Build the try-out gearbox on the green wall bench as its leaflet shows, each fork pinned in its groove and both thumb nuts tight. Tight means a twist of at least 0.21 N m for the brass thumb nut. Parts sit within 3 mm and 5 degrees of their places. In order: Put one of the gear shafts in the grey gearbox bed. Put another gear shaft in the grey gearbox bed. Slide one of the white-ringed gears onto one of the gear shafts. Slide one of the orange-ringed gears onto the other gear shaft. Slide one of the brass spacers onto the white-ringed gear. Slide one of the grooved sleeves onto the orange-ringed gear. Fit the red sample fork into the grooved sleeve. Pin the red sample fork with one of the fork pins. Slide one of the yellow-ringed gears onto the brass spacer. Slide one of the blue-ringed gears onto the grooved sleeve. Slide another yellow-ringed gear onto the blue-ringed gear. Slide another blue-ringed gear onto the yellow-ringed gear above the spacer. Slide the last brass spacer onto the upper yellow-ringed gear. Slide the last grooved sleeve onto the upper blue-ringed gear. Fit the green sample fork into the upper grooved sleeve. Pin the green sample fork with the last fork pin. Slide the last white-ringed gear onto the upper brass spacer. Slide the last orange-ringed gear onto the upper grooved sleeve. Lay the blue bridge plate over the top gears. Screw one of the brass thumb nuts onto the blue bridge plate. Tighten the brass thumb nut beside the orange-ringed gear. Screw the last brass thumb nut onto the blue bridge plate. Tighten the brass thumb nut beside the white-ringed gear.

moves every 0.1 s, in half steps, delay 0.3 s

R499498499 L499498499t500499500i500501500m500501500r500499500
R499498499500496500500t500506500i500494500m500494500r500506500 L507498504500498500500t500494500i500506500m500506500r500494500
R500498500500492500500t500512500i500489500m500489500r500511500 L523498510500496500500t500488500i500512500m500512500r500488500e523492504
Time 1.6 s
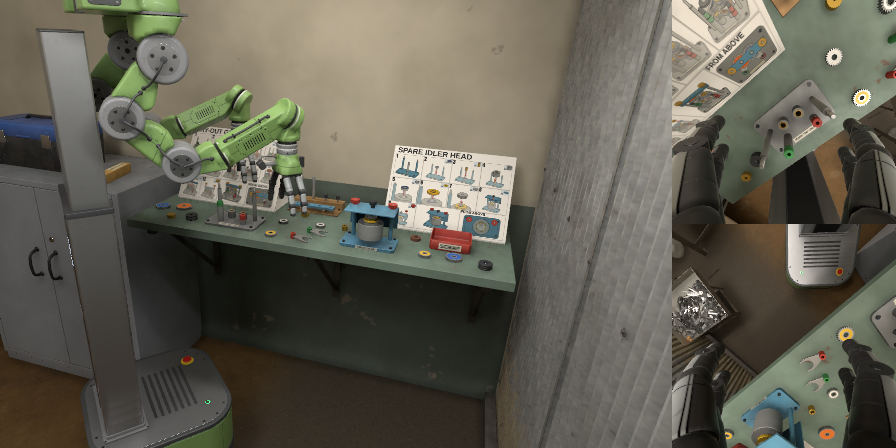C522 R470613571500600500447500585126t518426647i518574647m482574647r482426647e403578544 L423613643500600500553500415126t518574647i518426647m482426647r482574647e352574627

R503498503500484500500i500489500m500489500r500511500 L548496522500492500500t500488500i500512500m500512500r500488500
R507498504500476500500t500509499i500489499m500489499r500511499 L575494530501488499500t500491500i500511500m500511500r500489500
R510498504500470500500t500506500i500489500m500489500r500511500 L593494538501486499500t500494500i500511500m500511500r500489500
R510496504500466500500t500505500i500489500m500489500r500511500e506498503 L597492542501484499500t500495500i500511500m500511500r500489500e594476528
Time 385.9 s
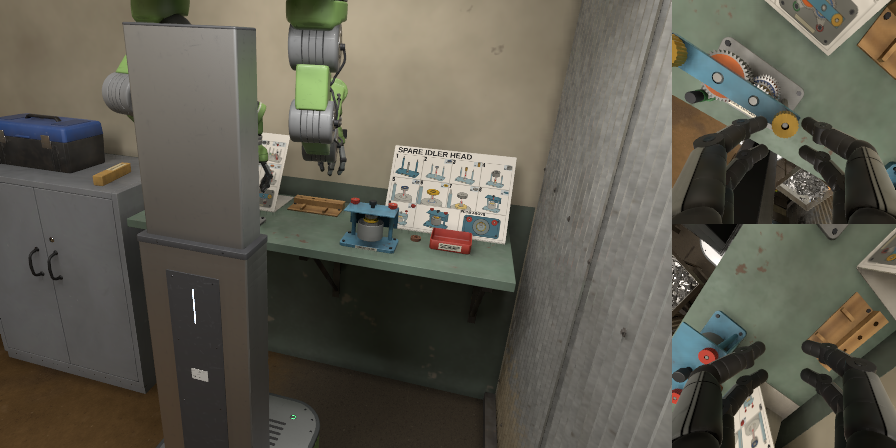C522 R501604636500600500454500589039t518472646i518528646m482527646r482473646e493567564 L437620627500600500596500528037t519527646i518474646m482474647r482526646e396567562

L500500498t500496500i500505500m500505500r500495500
Lt500495500i500505500m500505500r500495500
Lt500501500i500505500m500505500r500495500
Lt500501500i500499500m500505500r500495500
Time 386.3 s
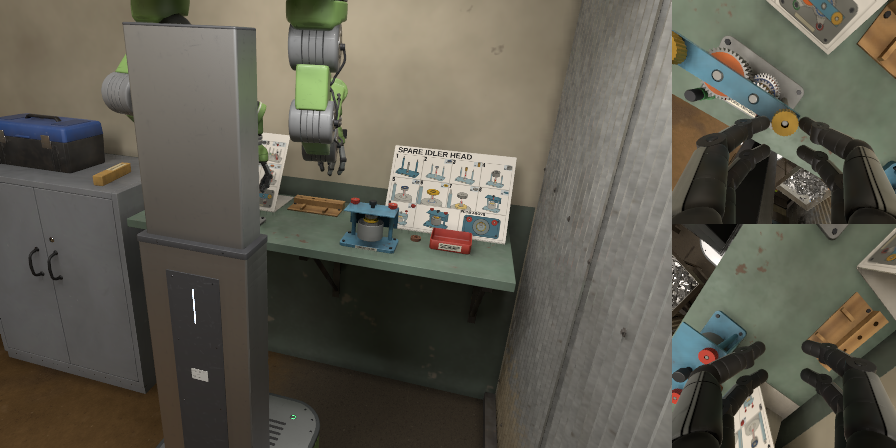C522 R501604636500600500454500589039t518472646i518528646m482527646r482473646e493567563 L437620626500600500596500528029t519522646i518478646m482478647r482522646e396567561

Li500499500m500505500r500495500
Lm500505500r500495500
Lm500505500r500495500
Lm500505500r500495500
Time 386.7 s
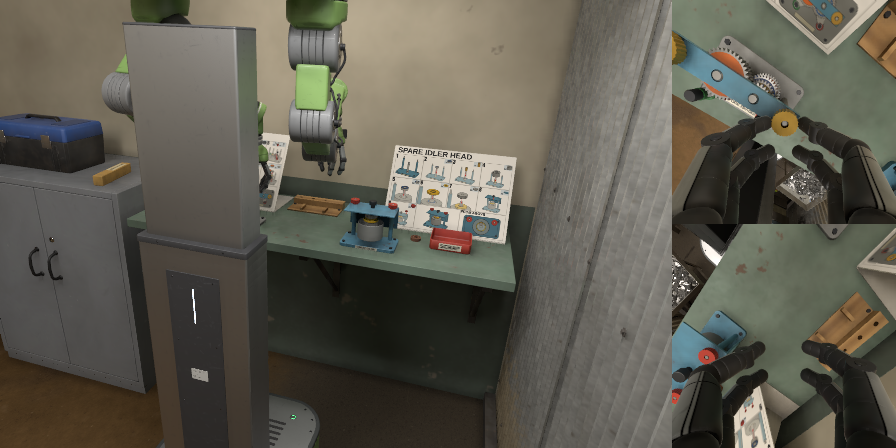C522 R501604636500600500454500589039t518472646i518528646m482527646r482473646e493567564 L437620626500600500596500528027t519523647i518479647m482483647r482517646e396567561

Lm500505500r500495500
Lm500505500r500495500
Lm500505500r500495500
Lm500505500r500495500
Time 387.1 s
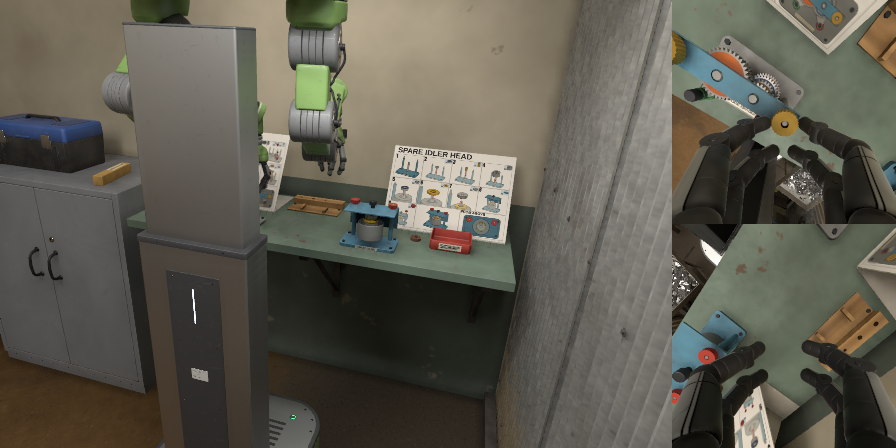C522 R501604636500600500454500589039t518472646i518528646m482527646r482473646e493567564 L437620626500600500596500528029t519523647i518478647m482489647r482511647e396567561

Lt500490497i500514495m500512494r500488494
Lt500480492i500528488m500525485r500476485
Lt500474488i500536481m500533476r500467477
L500498498500506500500i500535482m500532478r500469479
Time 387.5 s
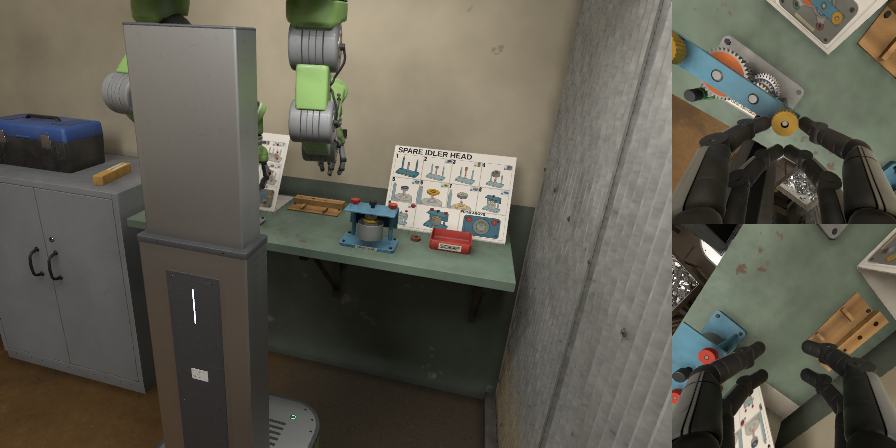C522 R501604636500600500454500589039t518472646i518528646m482527646r482473646e493567563 L437620626500600500596500528025t519521646i518480646m482494647r482506646e396567561

L496498496500532500500
L490498497500554500500t499476489m500531479
L492498499500540500500
L498498500500516500500
hold
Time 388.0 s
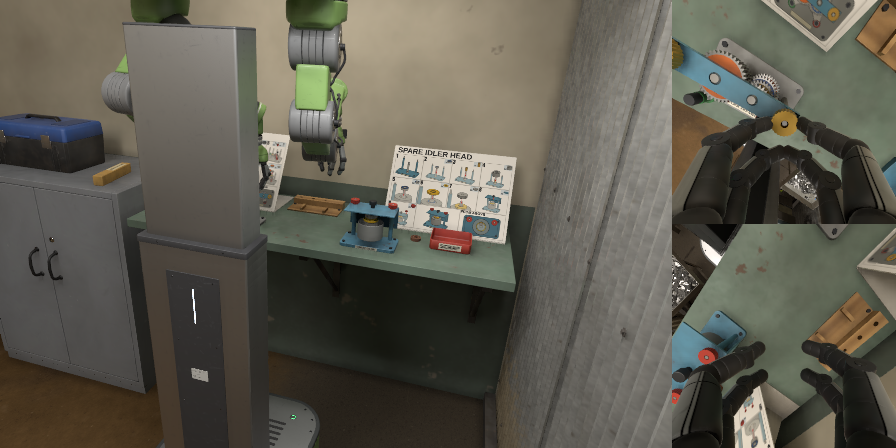C522 R501604636500600500454500589039t518472646i518528646m482527646r482473646e493567563 L436620626500600500599500513022t519519646i518481646m482495645r482505645e396566561

hold
L496498500502522500500
L494498501502540500500
L494498501500530500500
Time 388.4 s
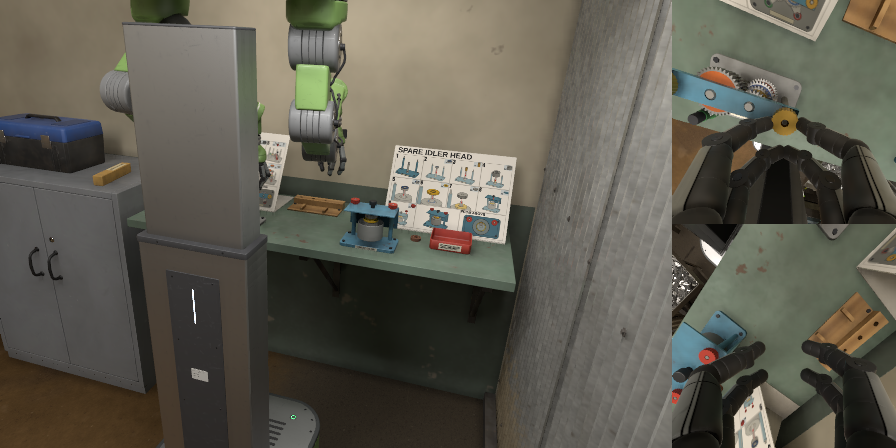C522 R501604636500600500454500589039t518472646i518528646m482527646r482473646e493567564 L436620626500600500600500501022t518519646i518481646m482495645r482505645e396565561

hold
L500498498
hold
L500498498500502500500
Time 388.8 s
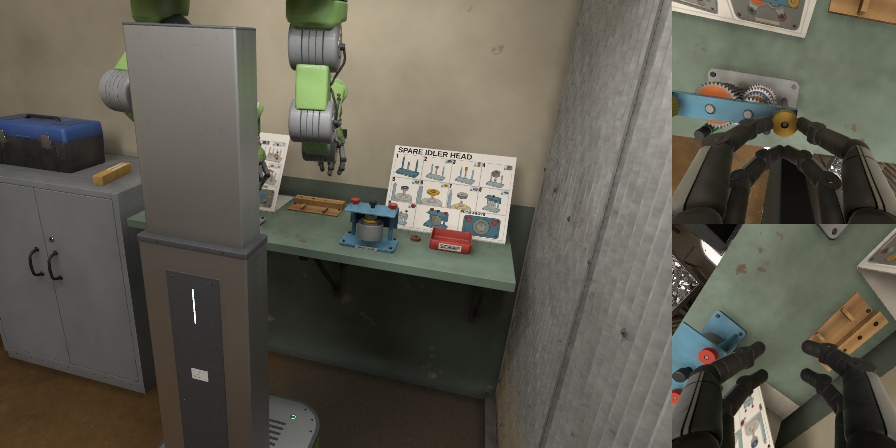C522 R501604636500600500454500589039t518472646i518528646m482527646r482473646e493567564 L435620626500600500598500482022t519520646i518481646m482495645r482505645e396564561

L498498498500510500500
L498498498500516500500
hold
hold
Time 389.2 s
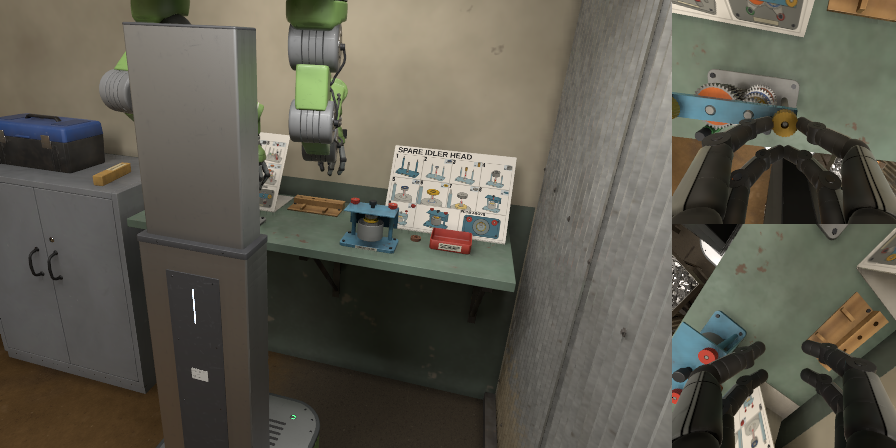C522 R501604636500600500454500589039t518472646i518528646m482527646r482473646e493567564 L435620627500600500598500480022t519520646i518481646m482495645r482505645e396564561

L498498498502510500500
L498498498502516500500
L498498498500512500500
L498498498500506500500
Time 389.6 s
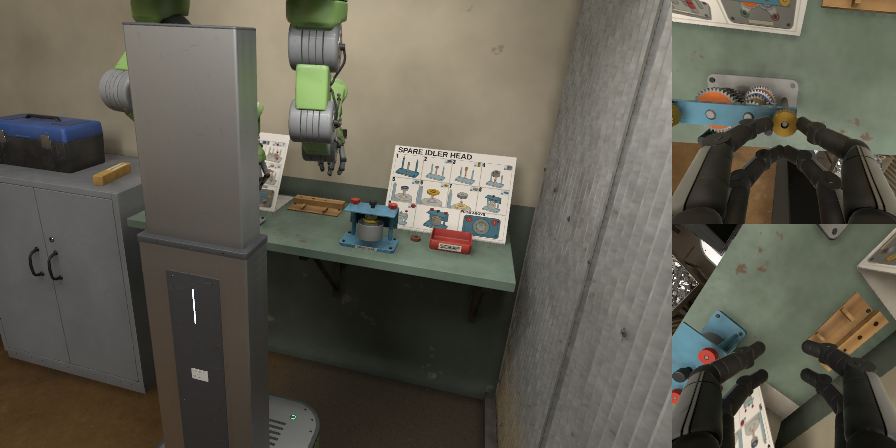C522 R501604636500600500454500589039t518472646i518528646m482527646r482473646e493567563 L435620627500600500597500475022t519520646i518481646m482495645r482505645e396564561

hold
hold
L498498498500510500500
L498498498500516500500
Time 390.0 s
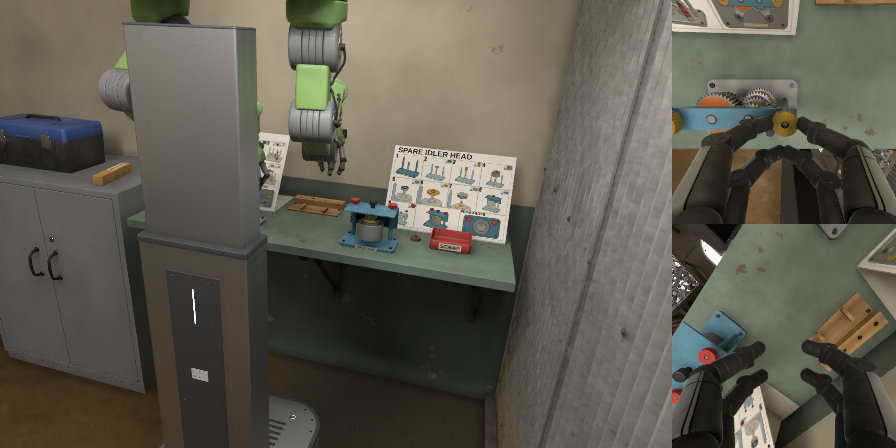C522 R501604636500600500454500589039t518472646i518528646m482527646r482473646e493567563 L434620627500600500595500469022t519520646i518481646m482495645r482505645e395564560

L498498498500512500500
hold
hold
Lt499482493i500527489m500524486r500476486
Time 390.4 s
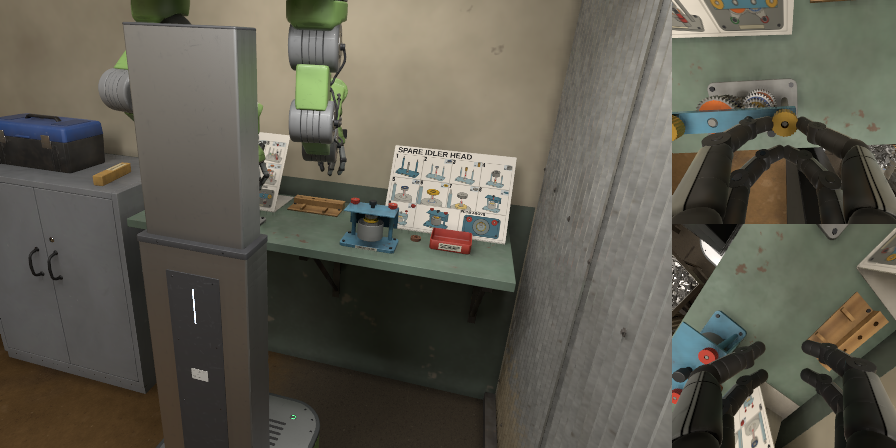C522 R501604636500600500454500589039t518472646i518528646m482527646r482473646e493567563 L434620627500600500593500463022t519520646i518481646m482495645r482505645e395564560

Lt500494498i500510497m500509496r500491496
Lt500501500i500499500m500499500r500501500
Lt500501500m500499500r500501500
Lt500501500i500499500m500499500r500502500
L500500498t500502500i500498500m500499500
Lt499506500i500495500m500493500r500507500
Lt499510500i500491500m500485500r500515500
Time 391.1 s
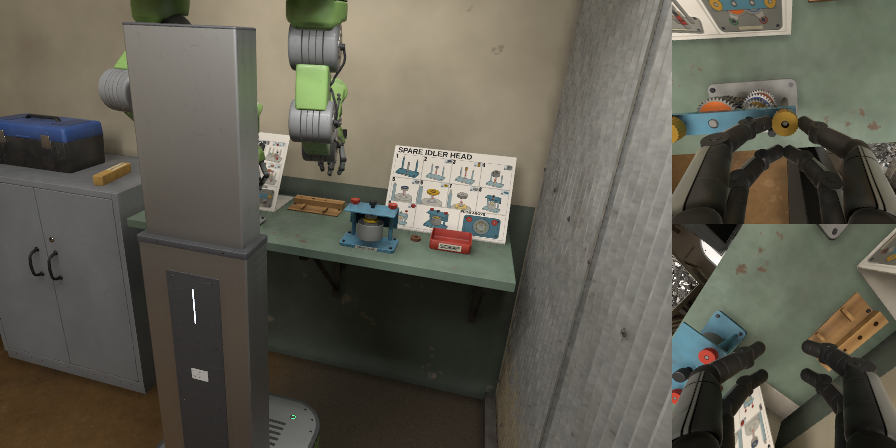C522 R501604636500600500454500589039t518472646i518528646m482527646r482473646e493567563 L434620627500600500593500462027t520522646i518479646m482493646r482507646e395563560

Lt499507500i500493500m500482500r500517500
Lt500502500i500498500
Lt500497500i500502500
Lt500496500r500503500
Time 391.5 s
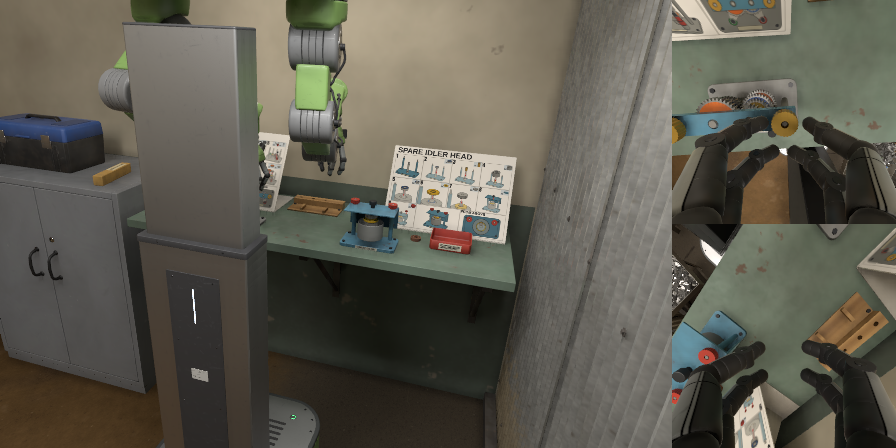C522 R501604636500600500454500589039t518472646i518528646m482527646r482473646e493567564 L434620627500600500592500462043t519531646i518472647m482481646r482519646e395563560

hold
Lt500498500
hold
L500496498t500503500i500496500m500496500r500504500
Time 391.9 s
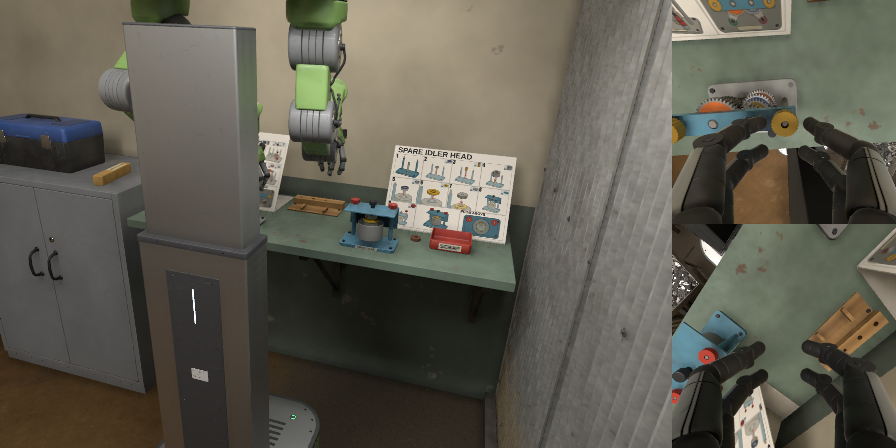C522 R501604636500600500454500589039t518472646i518528646m482527646r482473646e493567564 L434620627500600500592500462037t519527646i518474647m482474646r482526646e395563560

L500484498
L500468502i500497500
L510450517
L522438536500496500500
L532436553500492500500e535482562
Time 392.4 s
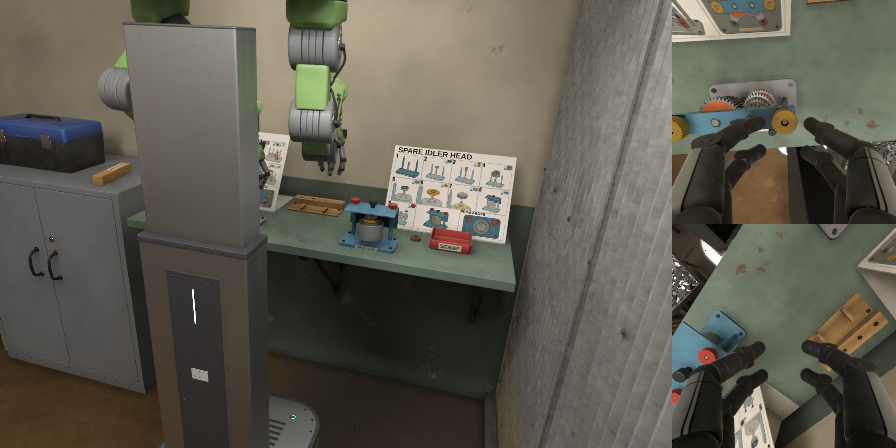C522 R501604636500600500454500589039t518472646i518528646m482527646r482473646e493567564 L434618627500600500592500462043t519530646i518471647m482471646r482529646e395563560

L538440564500492500500e541484572
L535450560500494500500e538478566
L528460547500494500500
L517480528
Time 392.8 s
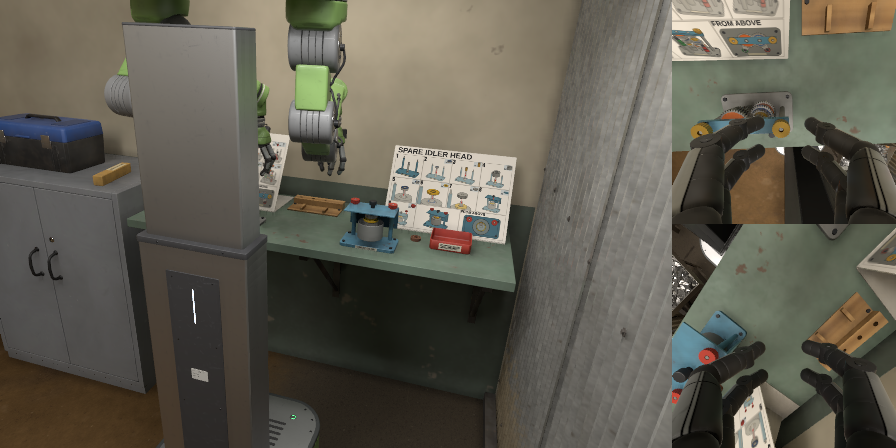C522 R501604636500600500454500589039t518472646i518528646m482527646r482473646e493567564 L439605636500600500594500465044t519530646i518470647m482470646r482530646e400559569

L508498513502498500500
L502502504
hold
L500500498
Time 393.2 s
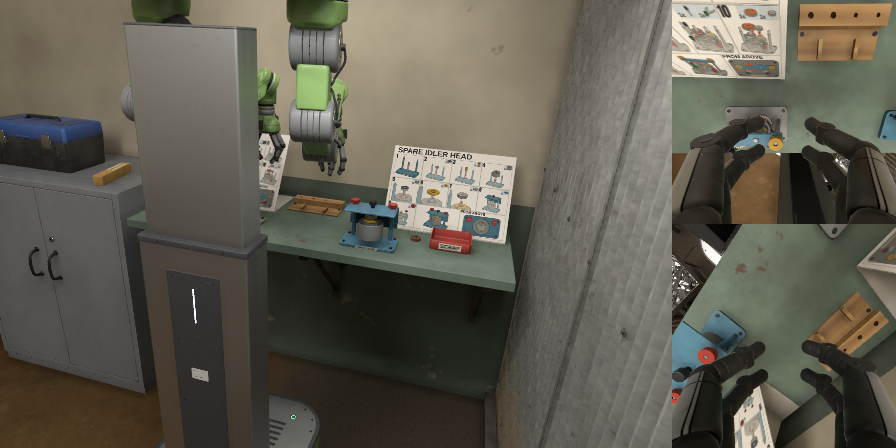C522 R501604636500600500454500589039t518472646i518528646m482527646r482473646e493567563 L445599645499600499595500469044t519530646i518470647m482470646r482530646e407554580

hold
hold
hold
hold
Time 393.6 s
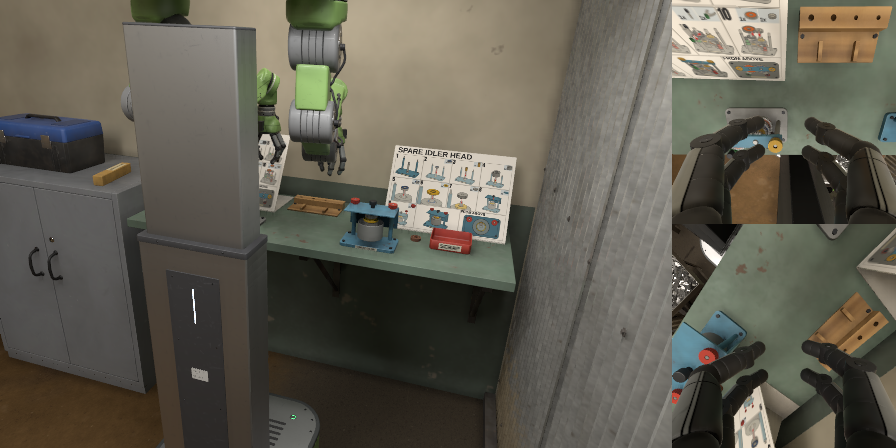C522 R501604636500600500454500589039t518472646i518528646m482527646r482473646e493567563 L445599646499600500595500469044t519530646i518470647m482470646r482530646e408555581

hold
hold
hold
hold
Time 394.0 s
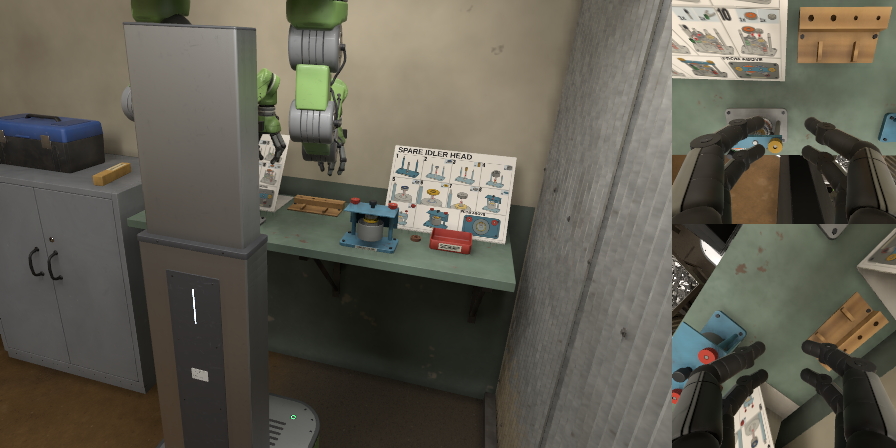C522 R501604636500600500454500589039t518472646i518528646m482527646r482473646e493567563 L445599646500600500595500469044t519530646i518470647m482470646r482530646e407555581

hold
hold
hold
hold
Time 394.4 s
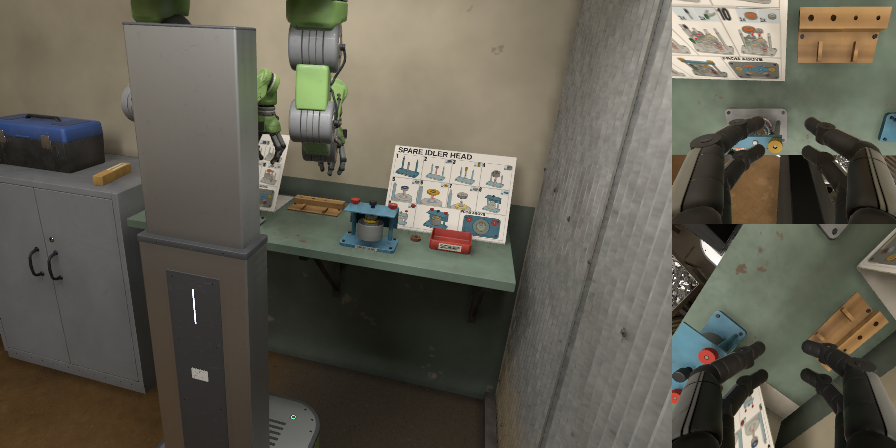C522 R501604636500600500454500589039t518472646i518528646m482527646r482473646e493567563 L445599646500600500595500469044t519530646i518470647m482470646r482530646e407555581

done
